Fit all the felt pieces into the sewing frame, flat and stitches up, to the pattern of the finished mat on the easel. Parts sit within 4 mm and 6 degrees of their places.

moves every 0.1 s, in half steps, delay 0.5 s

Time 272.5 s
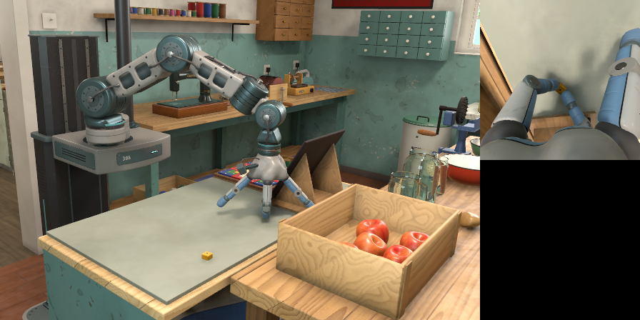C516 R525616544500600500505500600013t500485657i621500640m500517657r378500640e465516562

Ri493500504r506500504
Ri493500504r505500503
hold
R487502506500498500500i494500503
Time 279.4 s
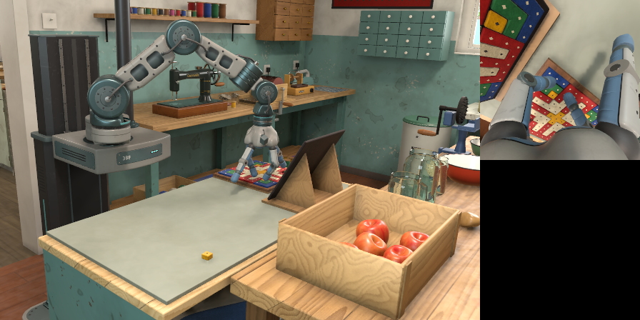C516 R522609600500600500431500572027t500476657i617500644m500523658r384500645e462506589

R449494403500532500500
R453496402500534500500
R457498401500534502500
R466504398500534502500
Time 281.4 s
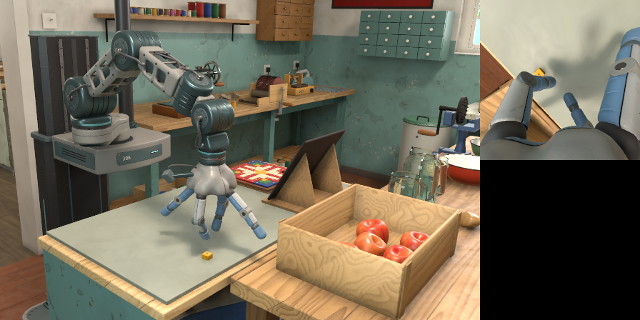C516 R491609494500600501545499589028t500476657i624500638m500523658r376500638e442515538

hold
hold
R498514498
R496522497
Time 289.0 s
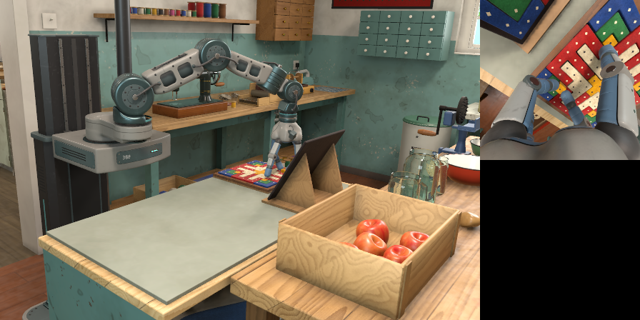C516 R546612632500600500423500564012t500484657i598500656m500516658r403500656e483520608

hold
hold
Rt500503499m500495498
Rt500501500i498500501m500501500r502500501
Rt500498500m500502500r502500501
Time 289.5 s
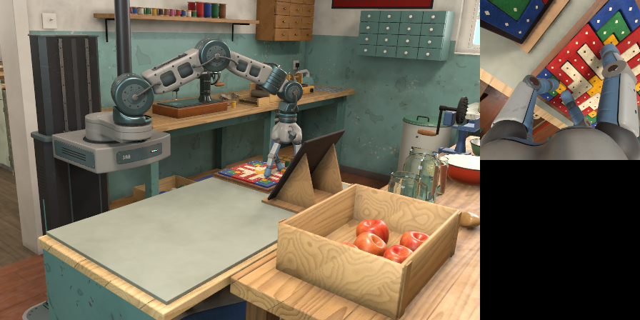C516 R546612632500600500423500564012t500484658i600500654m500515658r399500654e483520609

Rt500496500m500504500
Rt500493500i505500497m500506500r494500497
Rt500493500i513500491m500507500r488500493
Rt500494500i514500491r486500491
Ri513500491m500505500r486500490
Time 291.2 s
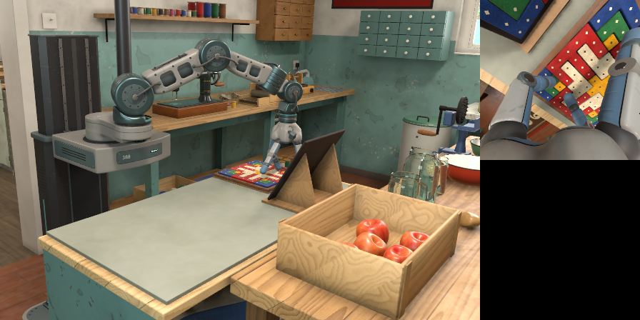C516 R546612632500600500423500564028t500477657i624500638m500524658r376500638e483520609

R480470496t500482500m500518500
R460458497t500471499m500529500
R440446497t500470500m500532500
R426444492t500480499
R416446491500498502500
R412450490e422454473
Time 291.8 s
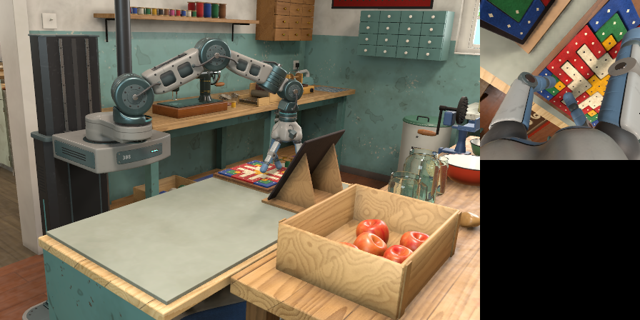C516 R545611631500600500423500564028t500476658i624500638m500523658r376500638e483519608

R410452491e420458473
R410456489e420456473
R418464491
R426478492
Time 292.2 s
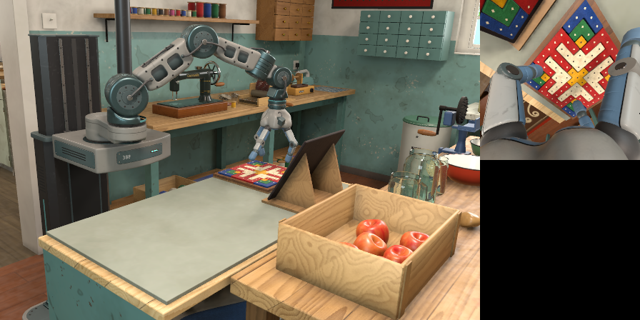C516 R534599631501600500423500564093t500443658i624500638m500555658r376500638e472508605

R444492494
R462500495
R482506499
hold
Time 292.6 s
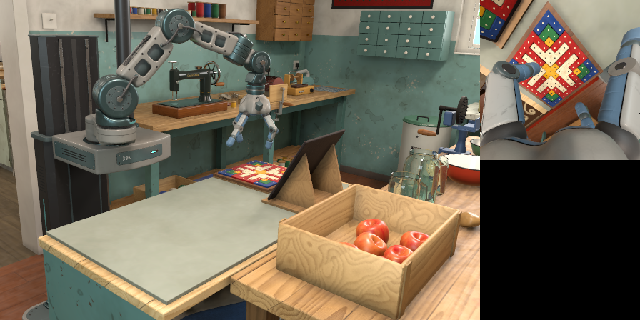C516 R516588629501600500423500563100t500440657i624500638m500559658r376500638e454498599

hold
hold
hold
hold
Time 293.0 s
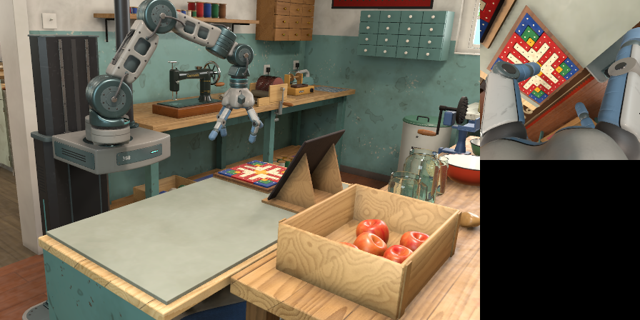C516 R504584627500600500423500563100t500440657i624500638m500559658r376500638e444493596

hold
hold
hold
hold
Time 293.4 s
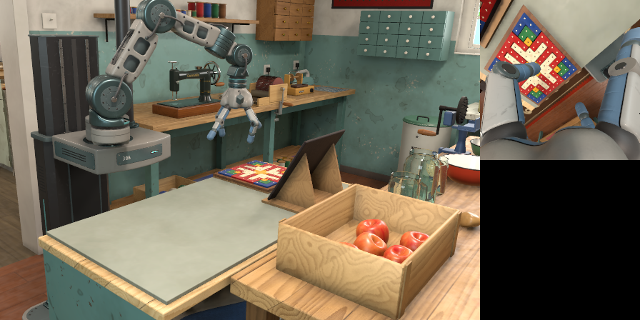C516 R503584627500600500423500563100t500440657i624500638m500559658r376500638e444493596

hold
hold
hold
hold
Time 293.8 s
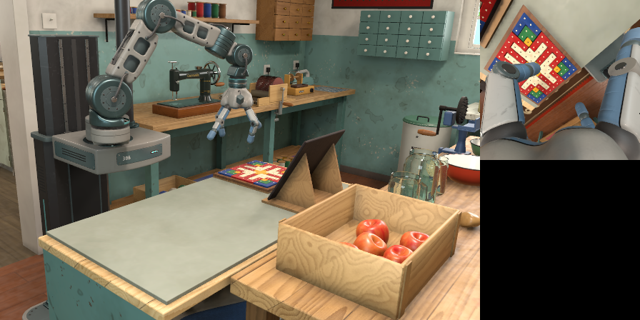C516 R503584627500600500423500563100t500440657i624500638m500559658r376500638e444493596

hold
hold
hold
hold
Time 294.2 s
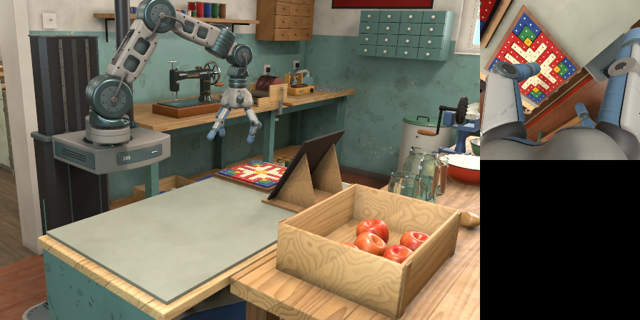C516 R503584627500600500423500563100t500440657i624500638m500559658r376500638e444493596

done
